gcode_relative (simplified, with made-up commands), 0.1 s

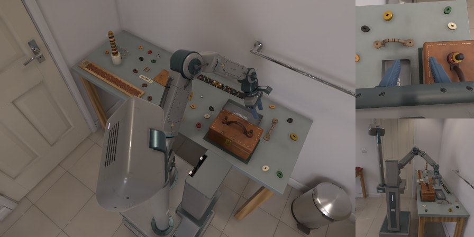R -151 -536 190, -54 -3 -84, -8 100 1, 55. Base. Camera -203 275 1118, 31 -47 -82, -81 -59 3

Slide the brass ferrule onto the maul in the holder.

G91 G1 X-18.9 Y-11.6 Z-10.5 A0.0 B0.3 C1.4 S54.8
